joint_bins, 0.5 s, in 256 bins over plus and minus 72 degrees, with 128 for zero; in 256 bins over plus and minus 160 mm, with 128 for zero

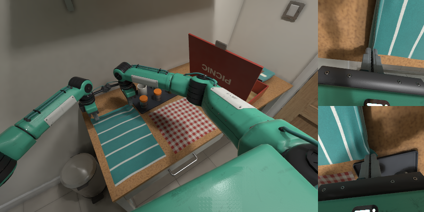R joints 68 16 -76 59 69 -86 -56, 723 -117 59, -3 0 -100, 99 11 -3, 2. L joints 64 14 -71 63 64 -90 -38, 695 75 58, -4 0 -100, -99 -11 4, 3. Torso joints 692. Base. Head -24 48. Camera 130 -32 681, 61 -27 -75, -41 -91 0

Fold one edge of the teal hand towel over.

124 150 129 178 116 130 155 6 125 142 124 173 117 125 157 8 127 128 128 128 128 128
